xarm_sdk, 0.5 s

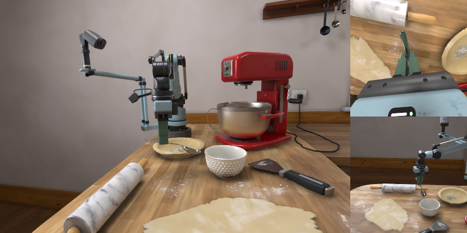R 403 -299 132, 1 -4 -100, -91 41 -3, 9. Camera 921 -559 299, -85 50 -16, 52 85 -5
arm.set_servo_cartesian([403.3, -299.2, 132.0, -178.3, -2.1, -114.1])
arm.set_gripper_position(82)

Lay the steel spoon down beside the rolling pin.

arm.set_servo_cartesian([462.2, -323.8, 59.5, -179.7, 18.0, -118.2])
arm.set_gripper_position(0)
